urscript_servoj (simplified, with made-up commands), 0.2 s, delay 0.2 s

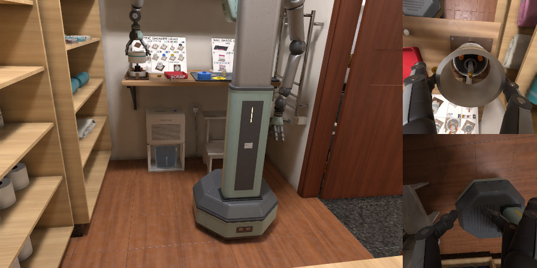R joints 19 26 -122 47 -1 -11 -62, 145 -284 534, -1 7 -100, -100 0 1, 44, tips 0 -31 145, 23 102 129, 0 30 147, -23 102 129. L joints 97 71 -119 67 -69 11 -2, 471 632 1029, 0 0 -100, -1 100 0, 115, tips 0 68 145, 23 -86 142, 0 -64 147, -23 -82 144. Torso joints 916. Base. Camera -1516 474 1220, 92 -14 -37, -14 -99 4
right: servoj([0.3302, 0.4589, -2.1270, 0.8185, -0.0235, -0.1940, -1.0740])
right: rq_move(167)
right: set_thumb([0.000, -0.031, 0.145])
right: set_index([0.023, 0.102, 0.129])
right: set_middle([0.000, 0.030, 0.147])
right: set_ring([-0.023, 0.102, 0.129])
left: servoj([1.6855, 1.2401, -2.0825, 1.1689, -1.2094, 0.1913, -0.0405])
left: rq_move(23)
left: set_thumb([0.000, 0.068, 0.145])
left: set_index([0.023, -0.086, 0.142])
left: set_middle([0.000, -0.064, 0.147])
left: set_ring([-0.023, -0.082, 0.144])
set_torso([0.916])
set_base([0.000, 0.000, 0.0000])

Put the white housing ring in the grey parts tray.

right: servoj([0.3300, 0.4587, -2.1270, 0.8173, -0.0228, -0.1930, -1.0741])
right: rq_move(166)
right: set_thumb([0.000, -0.032, 0.145])
right: set_index([0.023, 0.102, 0.130])
right: set_middle([0.000, 0.030, 0.146])
right: set_ring([-0.023, 0.102, 0.130])
left: servoj([1.8337, 1.2960, -1.9780, 1.4300, -1.4302, 0.0947, 0.1321])
left: rq_move(53)
left: set_thumb([0.000, 0.057, 0.148])
left: set_index([0.023, -0.087, 0.142])
left: set_middle([0.000, -0.045, 0.150])
set_base([0.000, 0.000, -0.0001])
